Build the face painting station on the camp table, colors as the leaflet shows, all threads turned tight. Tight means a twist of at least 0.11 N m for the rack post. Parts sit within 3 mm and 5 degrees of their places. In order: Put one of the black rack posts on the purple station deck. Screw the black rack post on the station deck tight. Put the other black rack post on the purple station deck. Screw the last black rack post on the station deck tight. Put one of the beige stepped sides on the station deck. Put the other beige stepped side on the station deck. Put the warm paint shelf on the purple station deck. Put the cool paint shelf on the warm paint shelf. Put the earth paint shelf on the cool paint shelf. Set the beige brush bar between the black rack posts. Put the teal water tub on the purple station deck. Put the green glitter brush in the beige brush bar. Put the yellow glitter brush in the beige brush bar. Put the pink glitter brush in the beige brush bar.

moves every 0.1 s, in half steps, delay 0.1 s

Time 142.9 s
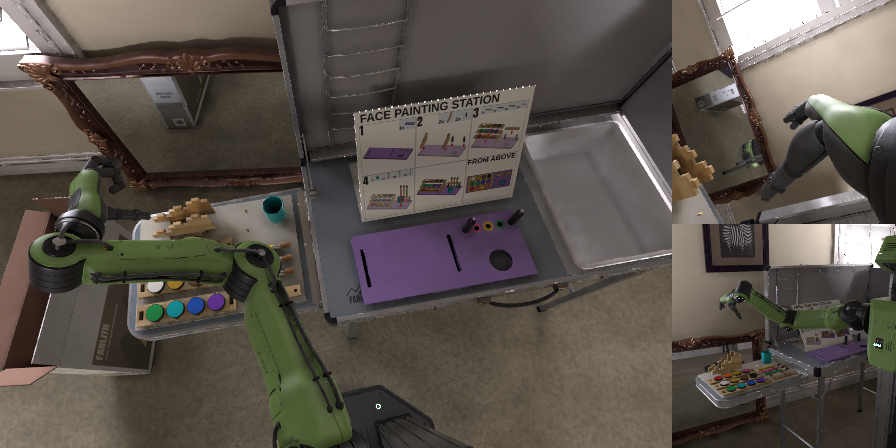C566 R398650337529577557446464576096t515488623i523606624m506603626r490540566e460659299

R498514508496504500500t500511501i500488501m500488500
R497530518491508501500t500514501i500487500m500488500
R492552530487512501500t500513500i500489500m500488500
R493570539482516501500t500512500i500488500m500488500
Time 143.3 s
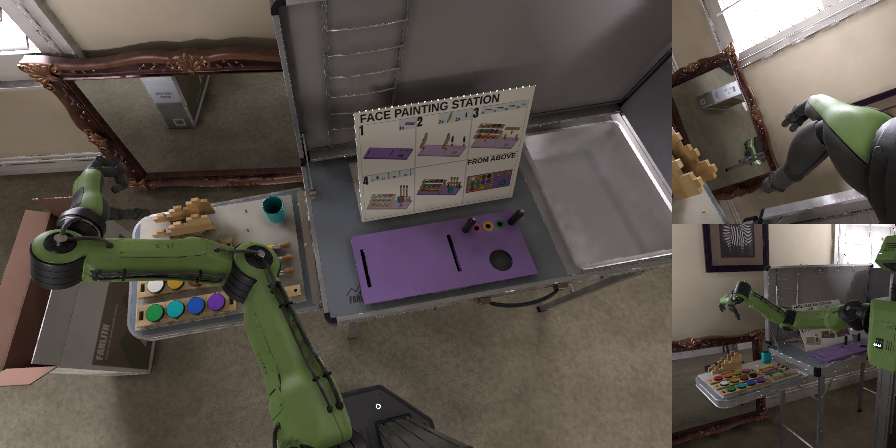C566 R398653338530579554448466578081t515498624i523594625m506595625r490540566e460660298

R496582540479520501500t500513500i500487500m500488500
R498584536479520501500t500513500i500488500m500488500
R502586531481518500500t500511500i500488500m500488500
R504588526483518499500t500509500i500488500m500488500
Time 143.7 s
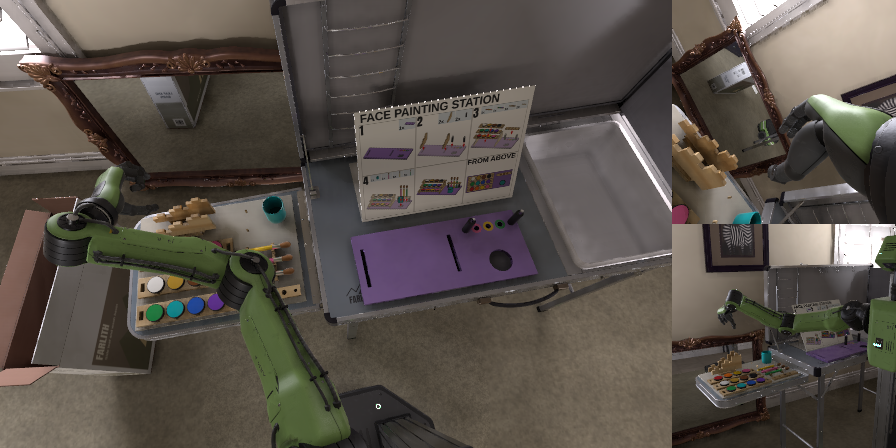C566 R397669346536585538459477588050t515514624i523578625m506580625r490540566e457664296

R508590521482518497500t500509500i500488500m500488500
R509590518482518497500t500510500i500495500m500495500
R512588512485518498500t500509500i500495500m500495500
R514584508486518497500t500504500m500496500
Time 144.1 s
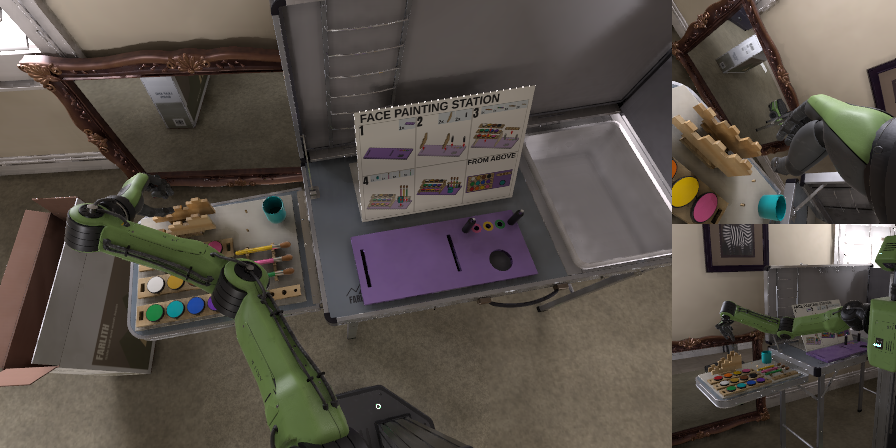C566 R399688350542588521471491595025t515526625i523565625m506566625r490540566e453668293

R514570503489514497500i500499500m500499500
R511550503492510498500t500505498i500496499m500496499r500500499
R504528500t500501500i501500500m500499500r500501500
hold
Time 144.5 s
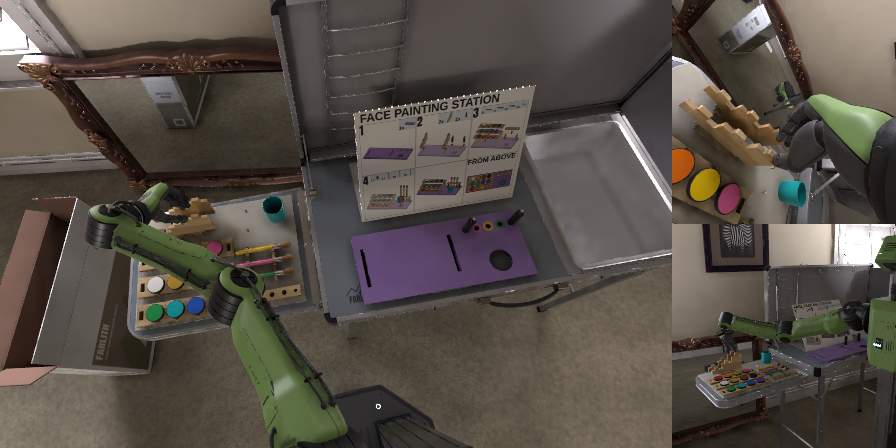C566 R402703350545589509481499598017t515531624i523562625m506563625r490540566e451671290

R500500500500500500500i500501500r500500501
hold
hold
R500500500
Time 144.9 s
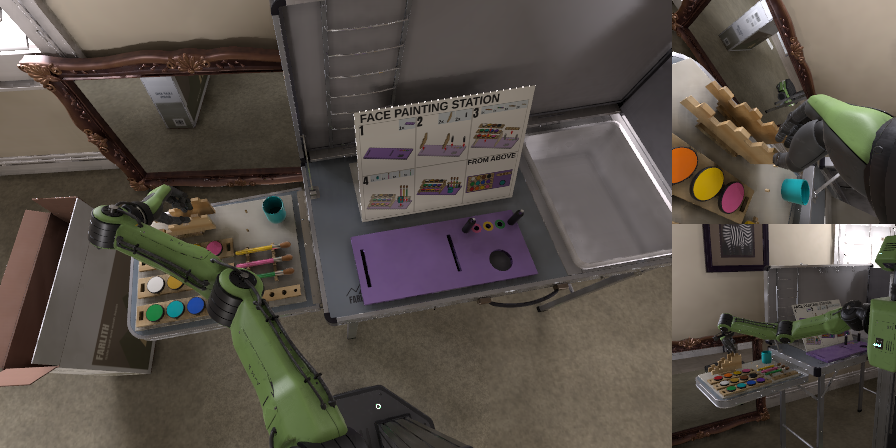C566 R402704351545589508482500598016t515531625i524562625m506562625r490540567e451671290

R500508500
R500520500
R500532500499500498500
R502540499
R500538500
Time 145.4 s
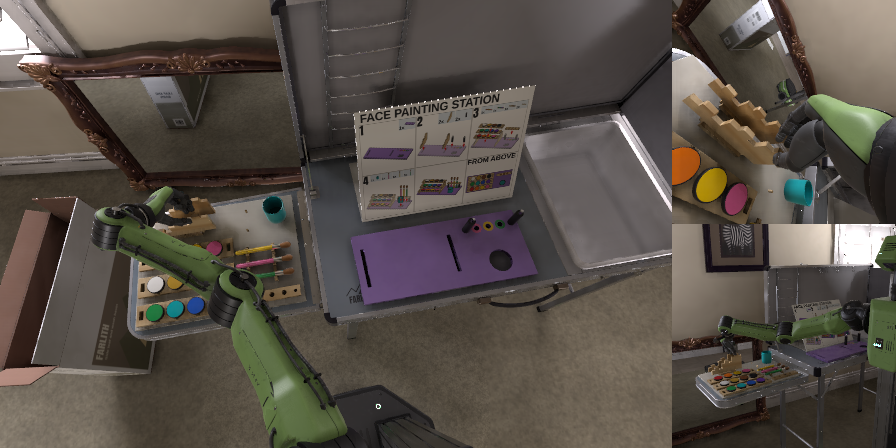C566 R402708351546589508482500598016t515531625i524562625m506562625r490540567e451672289

R500530500
R500518500
R499512498
hold
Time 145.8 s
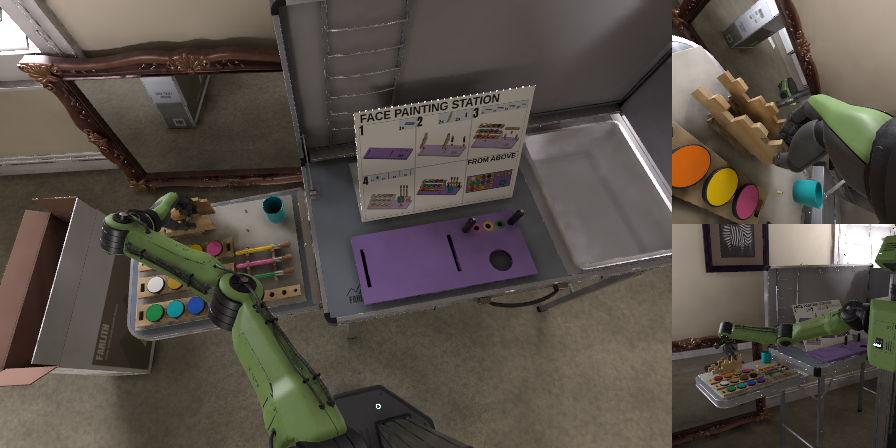C566 R402714351546589508482501598016t515531625i524562625m506562625r490540567e451674288

R500502500
hold
hold
Rt500505500i500497500m500496500
Rt500506500i500496500m500495500
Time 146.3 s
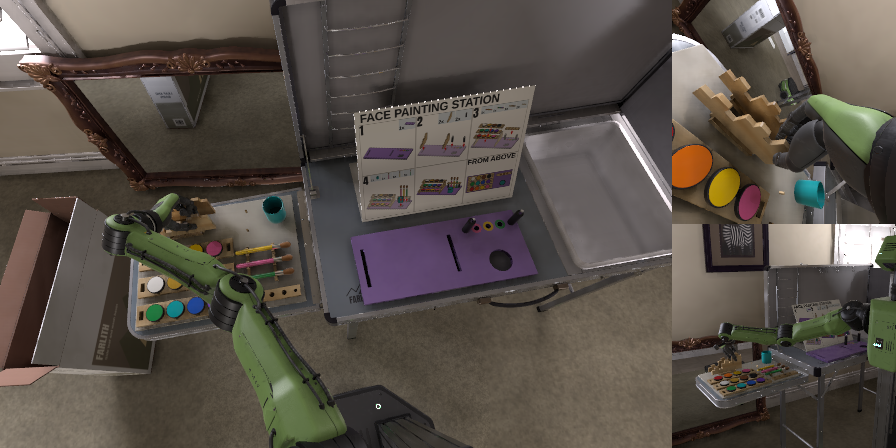C566 R402715351546589508482501598016t515531625i524562625m506562625r490540567e451675288

Rt500506500m500495500
Rt500505500i500496500m500495500
Rt500501500i500496501m500499500
Ri500497500
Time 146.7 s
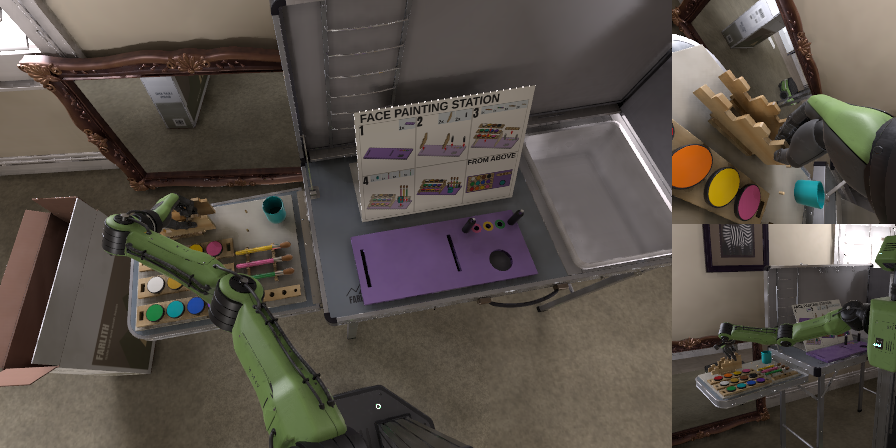C566 R402715351546589508482500598007t515536625i524558625m506557626r490540567e451675288

Rt501510497i499498499m500496498r500500499
Rt502519493i498495497m500492496r500500497
Rt502524490i498491495m500489494
R500494500t502522491r500500497
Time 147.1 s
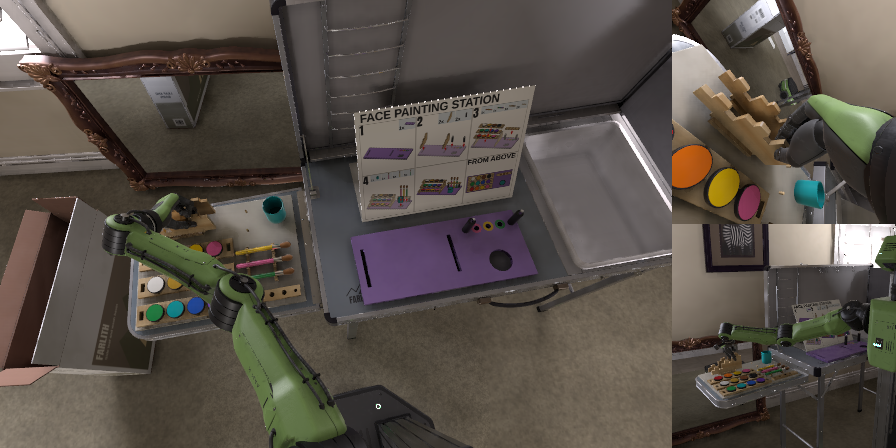C566 R402715351546589508482501598004t515538624i523557625m506557626r490540565e451675288

R500488500i499490496m499488495r500500497
R500478500m498488495
R499468498r500500497
R499454498
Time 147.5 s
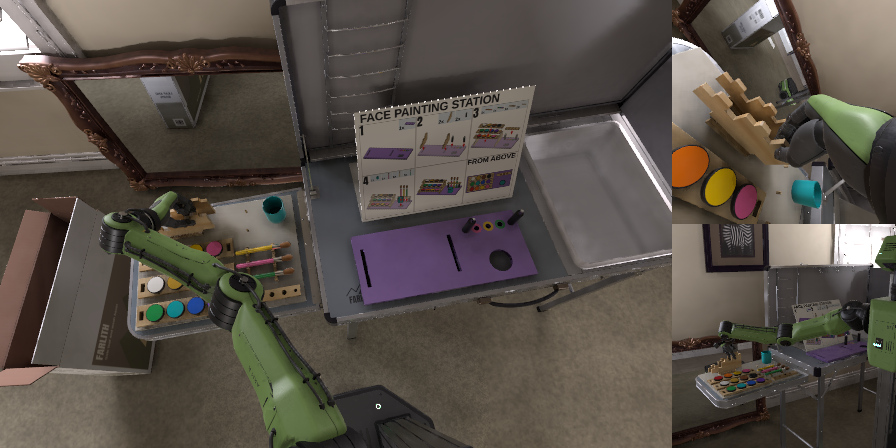C566 R402712351546589508482501598004t515538624i524557625m506557626r490540561e451674288

R500446500501500502500r500501497
R502452499
R502464499
Rr500501498
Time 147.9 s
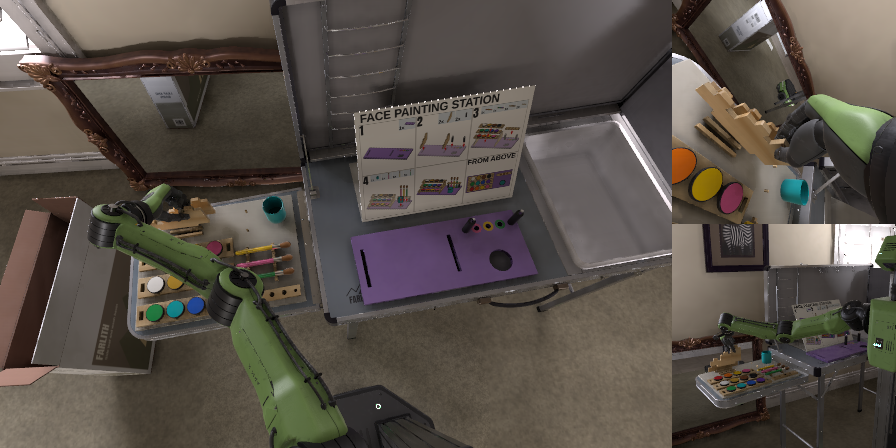C566 R402703351545589508482500598004t515538624i524557625m506556626r490541558e451671290

R500492500
hold
Rr500501499
R499500498
R492498498505496504500
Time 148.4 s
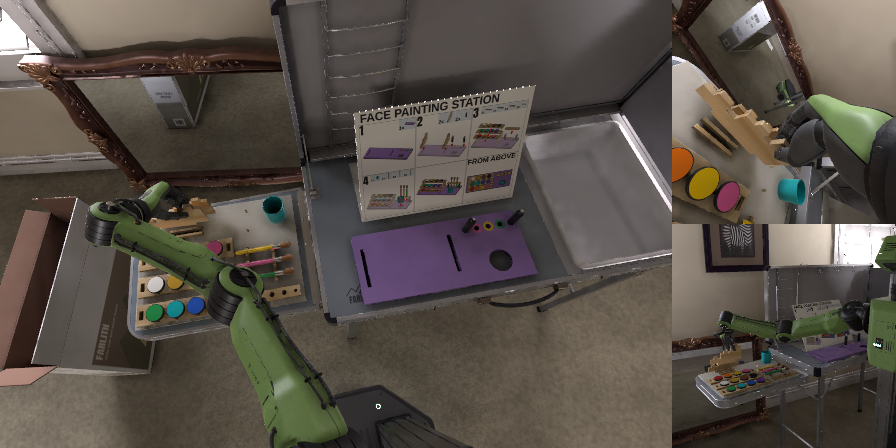C566 R402701351545589508482500598004t515538624i524557625m506556626r490543556e451670290

R479498496510492506500
R464496491516486511500
R454494485521480516500
R446494476523476519500
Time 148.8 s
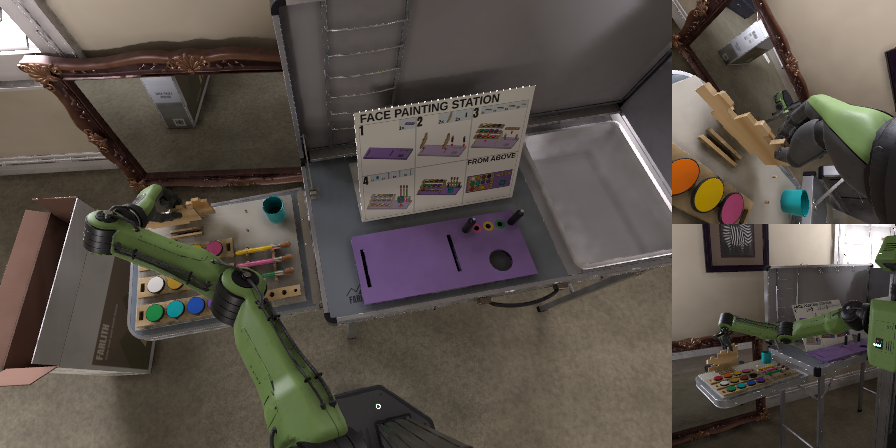C566 R397701350539590519475491596004t515538624i524557625m506556626r490543556e452672290

R448496471520476518500
R458498472515480514500
R471500478509484511500
R484500489
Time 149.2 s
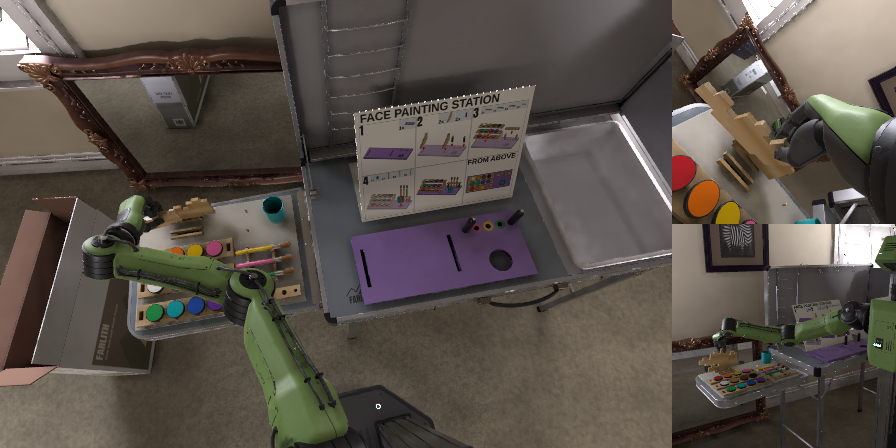C566 R387700345524590536462475589004t515538624i524557625m506556626r490543556e456676291

R495500496501498502500
hold
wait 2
R500494500
R500488500e500488500
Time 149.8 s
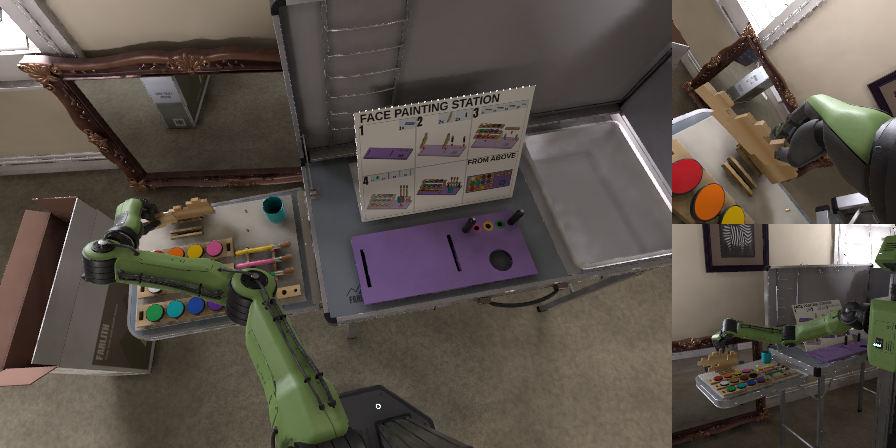C566 R386700344522590537461473588004t515538624i524557625m506556626r490543556e457677291

R500478500e500478500
R499470498e500470500
R499464498e500464500
R499456498e500458500
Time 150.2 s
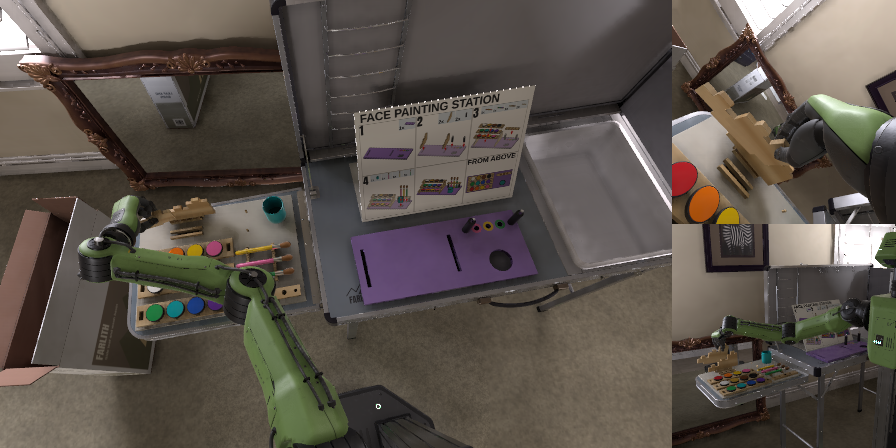C566 R386696344522590537461473588004t515538624i524557625m506556626r490543556e457673291

R500448500e500454500
R502446499t501520492i497489496m500488494e498454501
R500450500e500454500
R500454500e500456500
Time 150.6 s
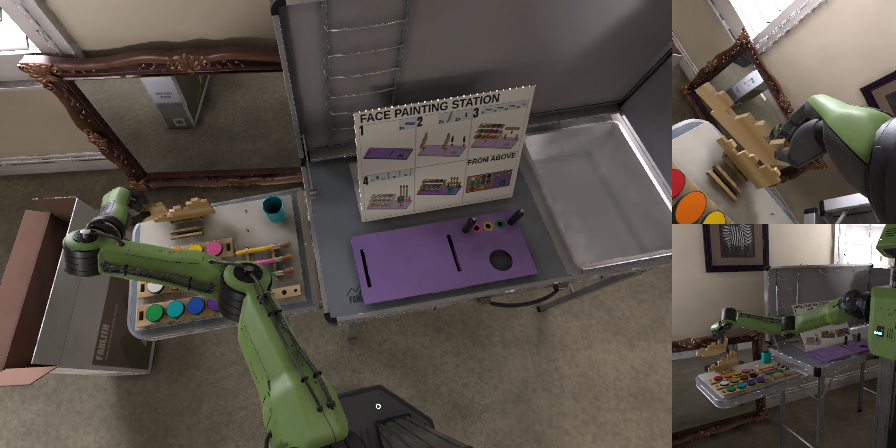C566 R385686344522590537461473588004t515538624i524557625m506556626r490543556e457664291

R500458500e500458500
R501460497e500460500
R499458498e500458500
R500456500e500456500
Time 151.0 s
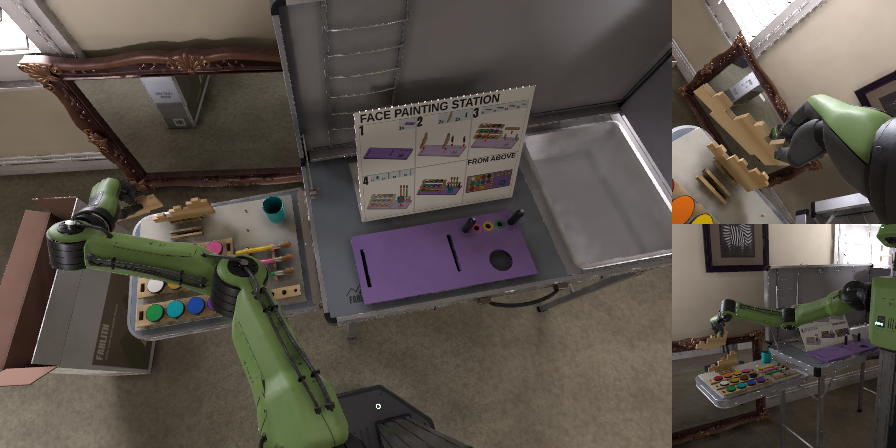C566 R385677344522590537461473588004t515538624i523557625m507556626r490543556e457655291

R500456500e500456500
R502458499e500458500
R500456500e500458500
R500456500e500458500
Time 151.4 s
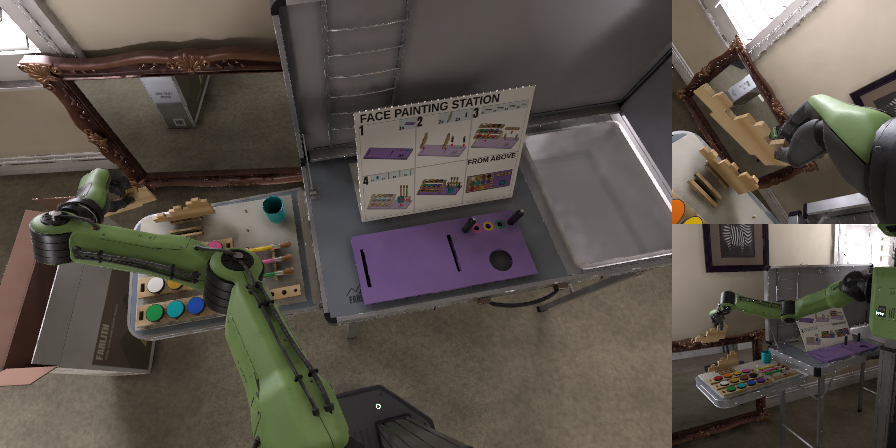C566 R386668344522590537461473588004t515538624i523557625m507556626r490543556e457646291

R500456500e500458500
R501458497e500458500
R499458498e500458500
R499458498e500458500
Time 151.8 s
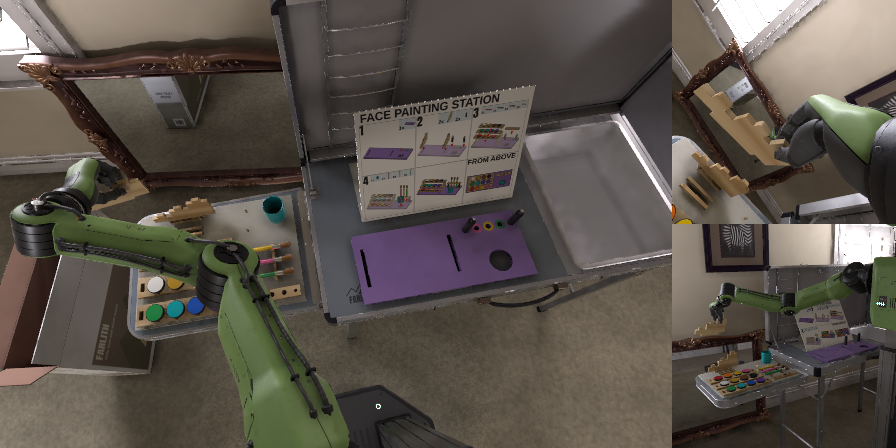C566 R386660344522590537461473588004t515538624i523557625m507556626r490543556e457638291

R500456500e500458500
R500456500e500458500
R500458500e500458500
R500458500e500458500
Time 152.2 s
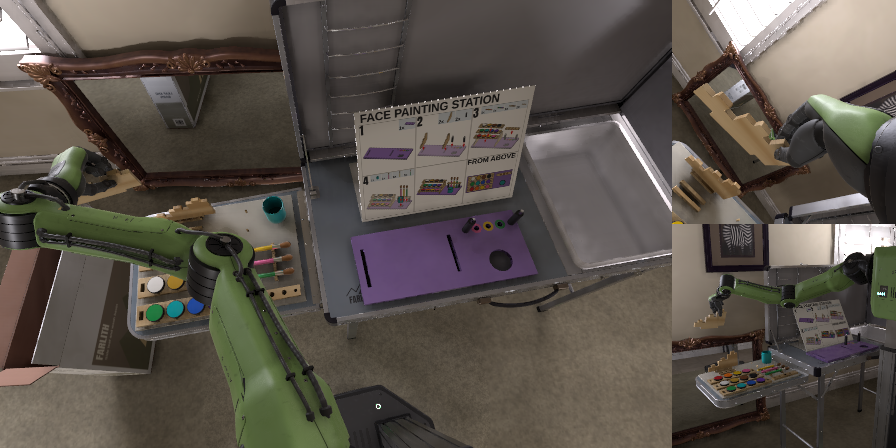C566 R385651344522590537461473588004t515538624i523557625m507556626r490543556e456629291

R501460497e500458500
R501456497e500456500
R499456498e500456500
R500454500e500456500
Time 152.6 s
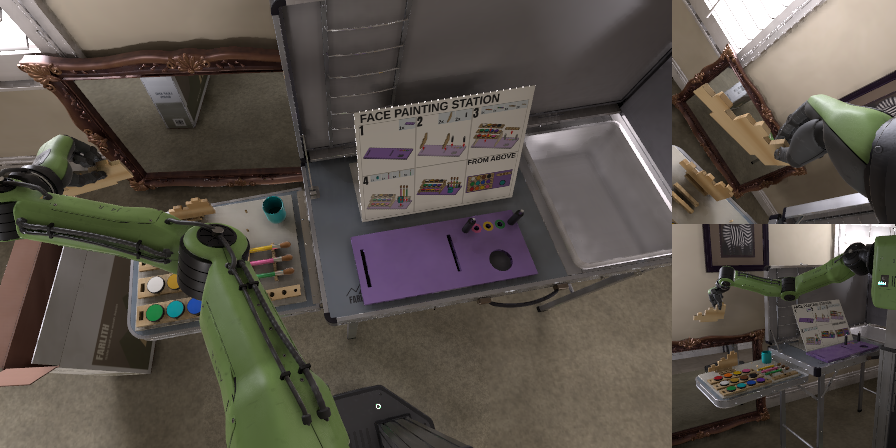C566 R385642344522590537461473588004t515538624i523557625m507556626r490543556e457620291

R500456500e500456500
R500454500e500456500
R500456500t502520492i499490496e500458500
R500458500e500460500
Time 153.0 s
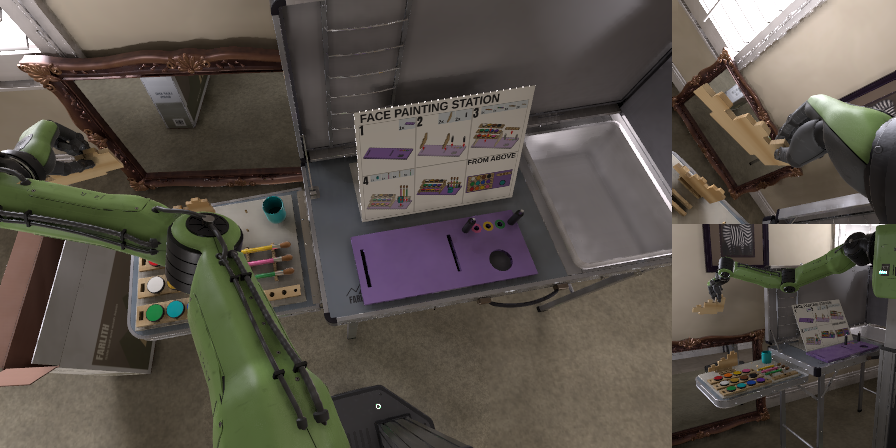C566 R385633344522590537461473588004t515538624i523557625m507556626r490543556e457611291

R500460500e500460500
R499464498e502462499
R501472497e503464498
R501482497e502476499
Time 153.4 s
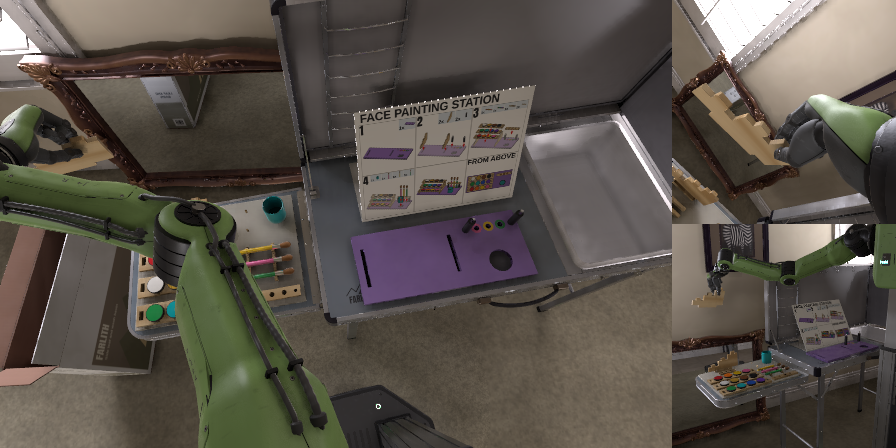C566 R385625345522590537461473588004t516538624i524557625m507556626r490543556e457603291

Re502488499
hold
hold
hold
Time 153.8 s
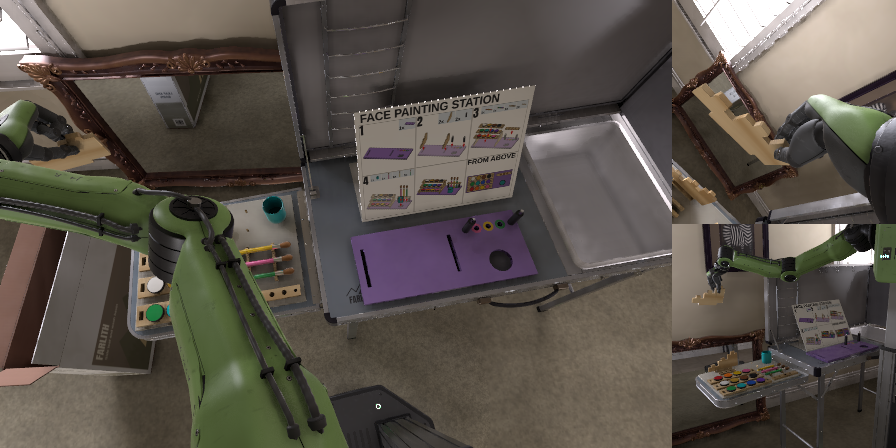C566 R386623344522590537461473588004t516538624i524557625m507556626r490543556e457600291

R500496500
hold
B498500500
B493500500
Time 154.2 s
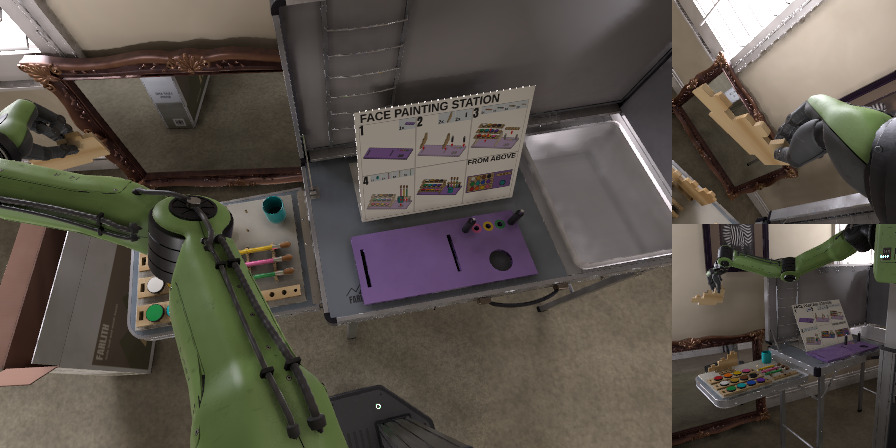C566 R386623344522590537461473588004t516538624i524557625m507556626r490543556e457600291

B485500501
R504496500 B477500502
B470500502
B464500503
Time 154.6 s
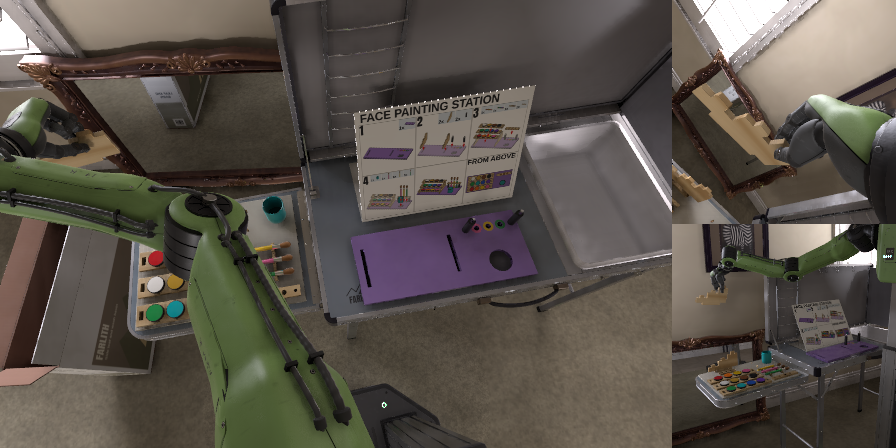C566 R392623346522590537460473588004t516538624i524557625m507556626r490543556e462600292

B458500503
B451500503
B445500503
Ri498491496m498487493 B440500504
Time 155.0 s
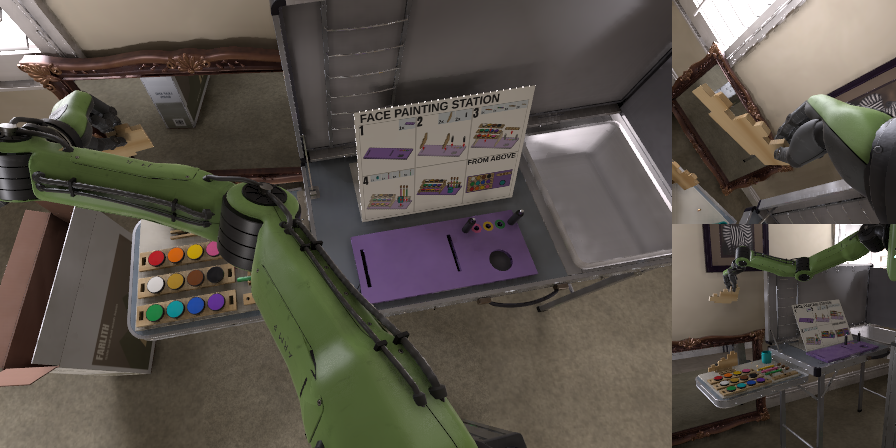C566 R408623349522590538460473588004t516538624i524557625m507556626r490543556e478600296

B437500504
B433500504
B429499504
B427499504
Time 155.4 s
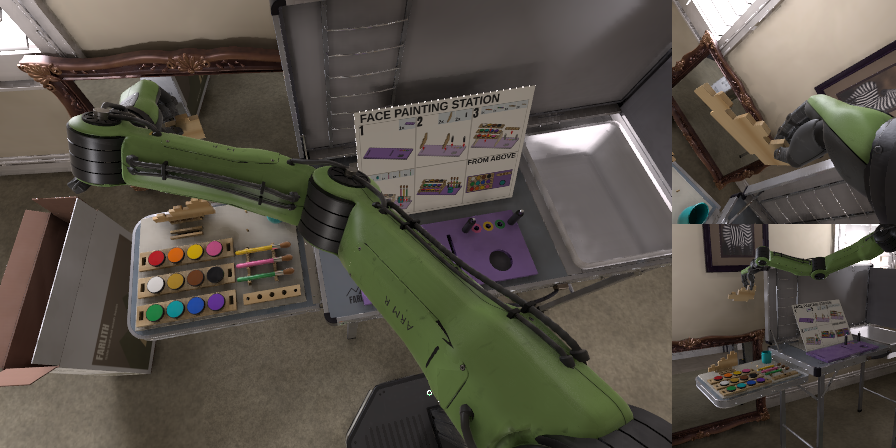C566 R433623354522590538459473587004t516538624i524557625m507556625r490543556e502600301

B425500503
B423500502
B422500504
B424499505
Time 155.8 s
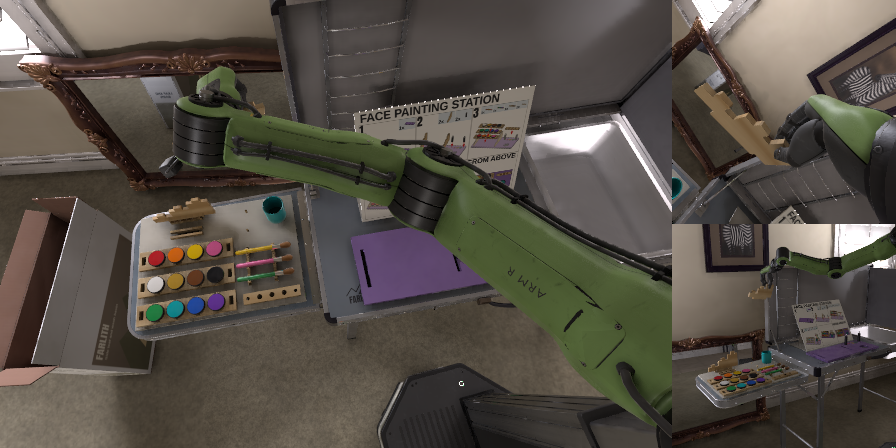C566 R461623360521590538458473587004t516538624i524557625m507556625r490543556e531600308

B425499504
B426500503
B429500502
B432500503
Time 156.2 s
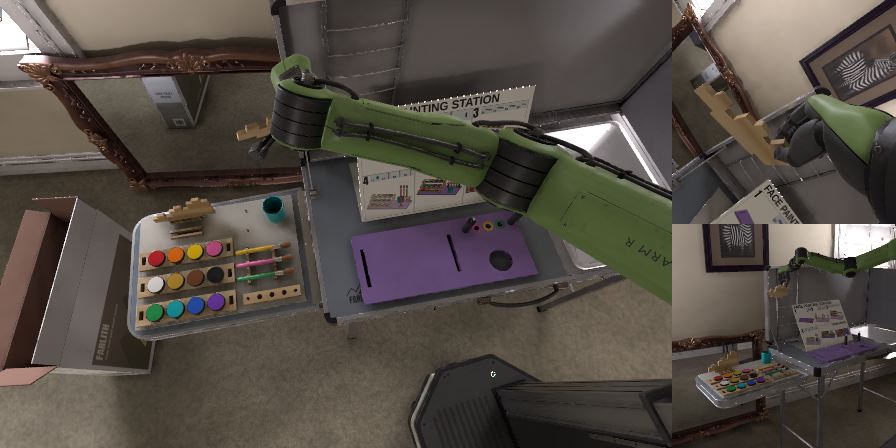C566 R490623367521590538457473586004t516538624i524557625m507556625r490543556e559600315

B434500504
B440500503
B445500503
B451500503
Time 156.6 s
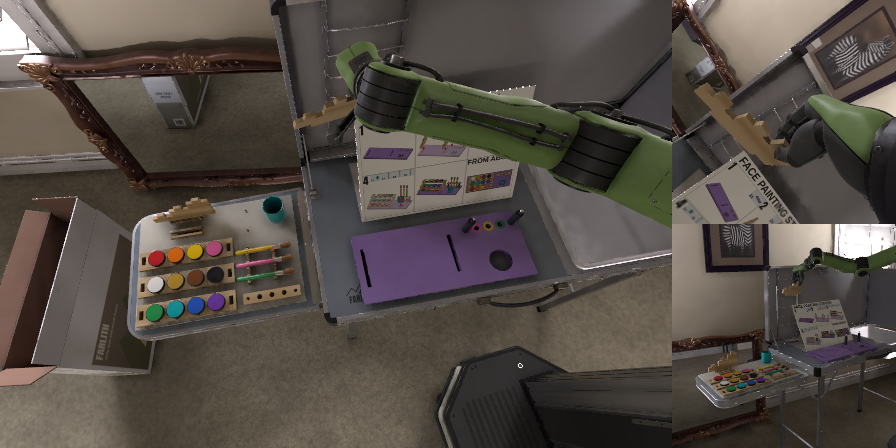C566 R514623373520590538456473586004t516538624i524557625m507556625r490543556e585600322

B456500503
B462500503
B468500502
B476500501
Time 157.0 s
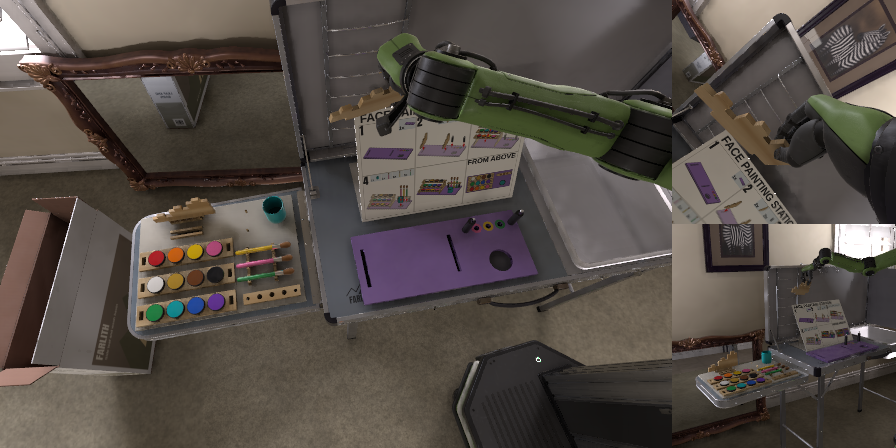C566 R529623376520590539456473586004t516538624i524557625m507556625r490543556e602600327

B483500501
B491500500
hold
hold
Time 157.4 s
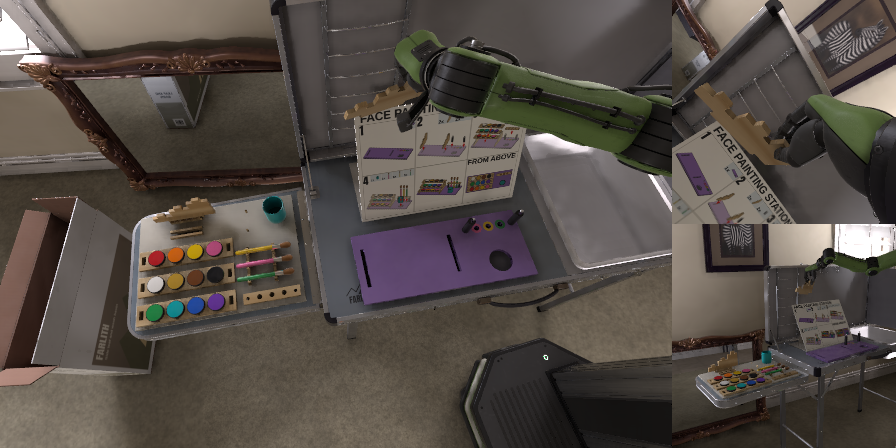C566 R535623378520590539455473585004t516538624i524557625m507556625r490543556e609600329

R496506500504496500500 B500500500
R497514502508490498500
R495526503512480497500
R494538501517474497500
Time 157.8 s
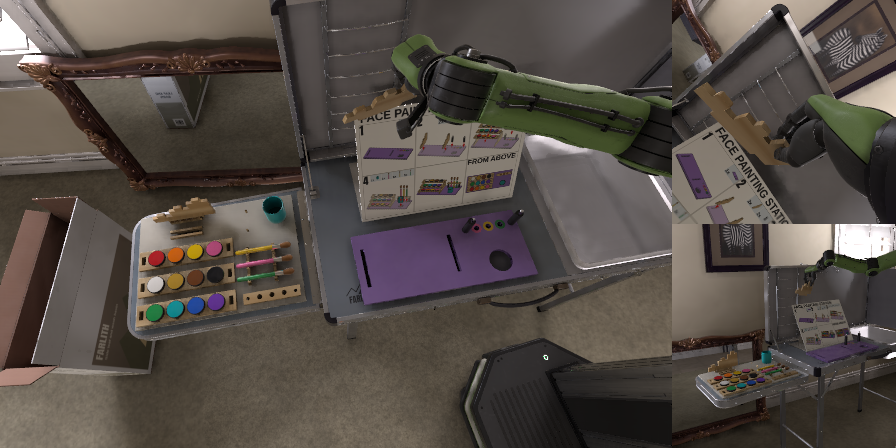C566 R534625378519588543451471582004t516538624i524557625m507556625r490543556e610601329

R491546496517468497500
R493550492516466495500
R496552486513466495500
R500554481510466494500
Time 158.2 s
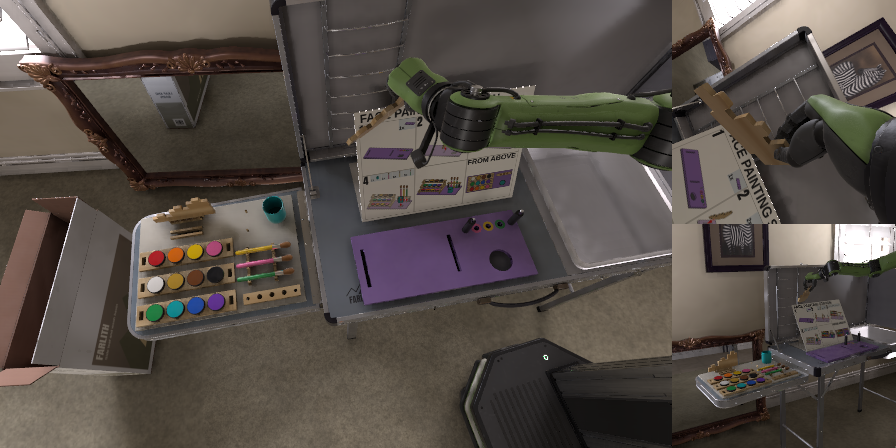C566 R532634378510582556433464565004t516538624i524557625m507556625r490543556e618603332

R502556476508464490500
R504560472506464490500
R510564466504464491500
R515566463501464490500
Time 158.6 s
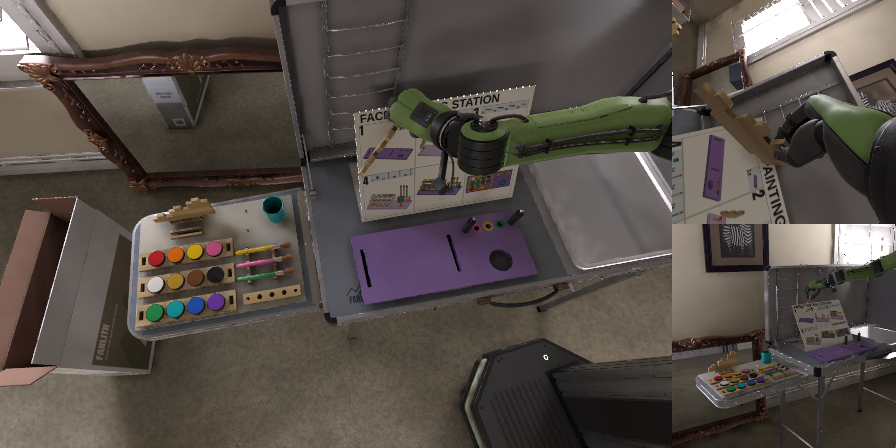C566 R533646373500578562417465544004t516538624i524557625m507556625r490543556e626603336

R523568461500464488500
R528568458497466488500
R535570453495466487500
R542572449492466486500
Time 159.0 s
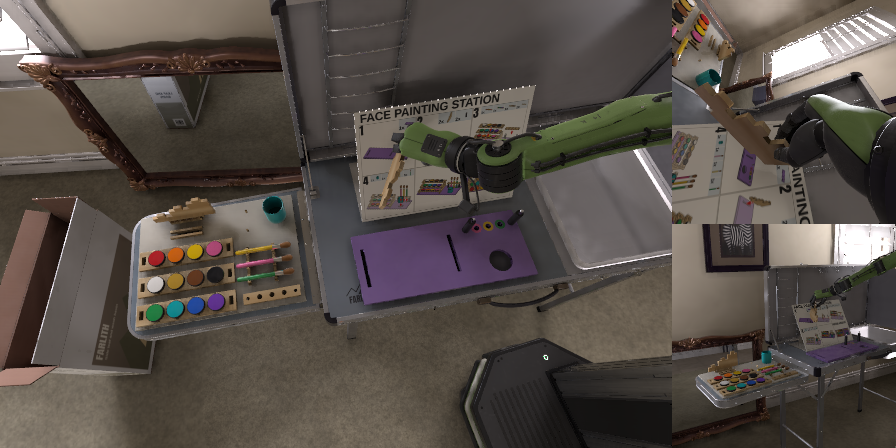C566 R537659365491579561406473521004t516538624i524557625m507556625r490543556e633601339

R549572450491468485500
R557572447490468483500
R564568448487470482500
R570564446486470480500
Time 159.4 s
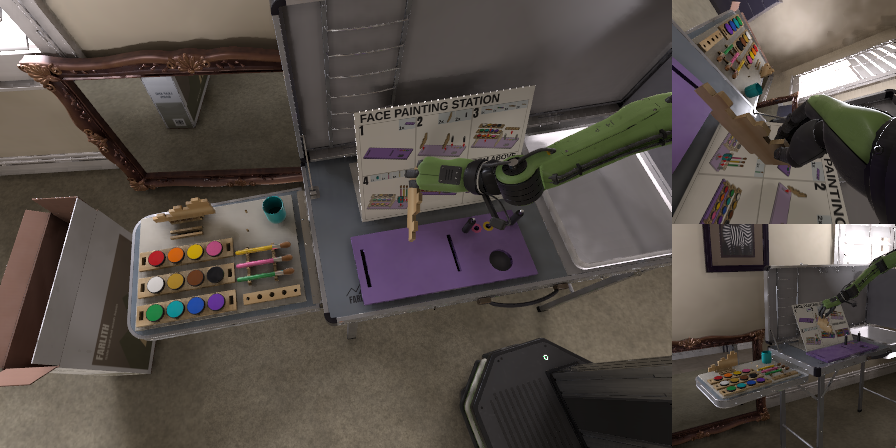C566 R547674354487584553401485500004t516538624i524557625m507556625r490543556e639599342

R574558449484472481500
R572552453485476483500
R559538462487482487500
R543524474491488489500
